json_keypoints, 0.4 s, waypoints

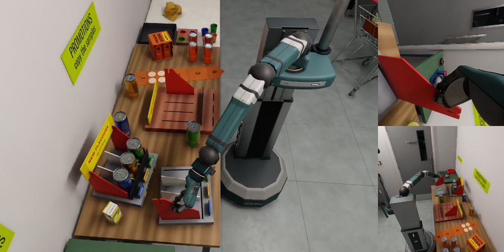R 708 -515 1094, 8 -69 -72, 100 8 3, 1, tips 15 38 124, 24 54 126, 6 54 125. Base. Camera 1126 -438 2110, -62 -3 -78, -4 100 -1
{"arm": {"points": [698.3, -432.2, 1180.6, 697.3, -515.8, 1093.9, 718.3, -514.1, 1094.5], "thumb": [15.1, 38.0, 124.3], "index": [23.6, 53.8, 125.9], "middle": [6.1, 54.4, 125.1]}, "base": [0.0, 0.0, 0.000]}

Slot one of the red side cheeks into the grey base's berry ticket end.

{"arm": {"points": [696.9, -431.6, 1165.6, 696.6, -515.3, 1079.0, 716.5, -513.7, 1079.6], "thumb": [15.8, 44.3, 122.4], "index": [22.6, 49.3, 123.9], "middle": [5.8, 51.6, 123.8]}}
